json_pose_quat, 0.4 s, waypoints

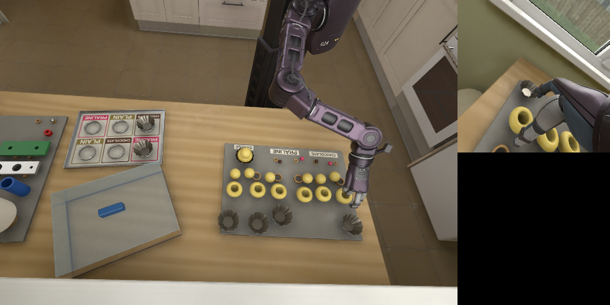R 631 -273 86, 11 8 -99, 81 -59 4, 80, tips 12 -7 104, 20 86 105, 5 86 105, -8 34 55, -18 33 50. Base. Camera 628 -788 770, -39 29 -87, 48 87 7
{"arm": {"position": [0.631, -0.273, 0.086], "rotation": [0.011, -0.889, -0.452, -0.070], "gripper": 0.080, "thumb": [0.012, -0.007, 0.104], "index": [0.020, 0.086, 0.105], "middle": [0.005, 0.086, 0.105], "ring": [-0.008, 0.034, 0.055], "little": [-0.018, 0.033, 0.050]}, "base": [0.000, 0.000, 0.000]}

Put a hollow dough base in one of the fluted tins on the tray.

{"arm": {"position": [0.631, -0.274, 0.080], "rotation": [0.011, -0.889, -0.451, -0.072], "gripper": 0.081, "thumb": [0.012, -0.007, 0.105], "index": [0.020, 0.087, 0.105]}}
